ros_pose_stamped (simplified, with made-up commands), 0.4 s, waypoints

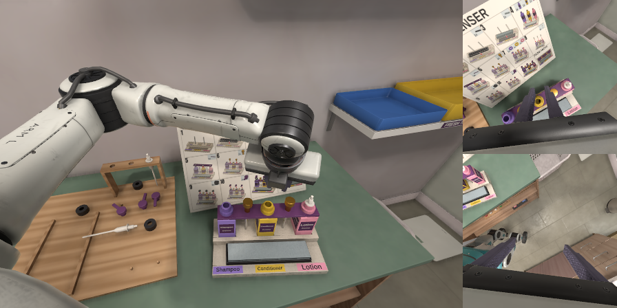R 297 -412 387, 0 0 -100, 0 -100 0, 128. L 508 86 210, 47 5 -88, 13 -99 1, 25. Base. Head 26 38. Camera 148 38 575, 71 34 -62, 44 -90 0
right_pose: {position: {x: 0.2971, y: -0.4118, z: 0.3867}, orientation: {x: -1.000, y: 0.000, z: 0.000, w: 0.001}}
right_gripper: {position: 0.1280}
left_pose: {position: {x: 0.5079, y: 0.0857, z: 0.2099}, orientation: {x: -0.967, y: -0.064, z: -0.245, w: 0.012}}
left_gripper: {position: 0.0253}
base: {forward: 0.0000, left: 0.0000, turn_left: 0.000}
head: {pan: 0.453, tilt: 0.663}

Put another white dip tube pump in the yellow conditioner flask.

right_pose: {position: {x: 0.2971, y: -0.4120, z: 0.3867}, orientation: {x: -1.000, y: 0.000, z: 0.000, w: 0.001}}
left_pose: {position: {x: 0.4900, y: 0.2477, z: 0.2139}, orientation: {x: -0.968, y: -0.050, z: -0.244, w: 0.016}}
base: {forward: 0.0000, left: -0.0001, turn_left: 0.000}
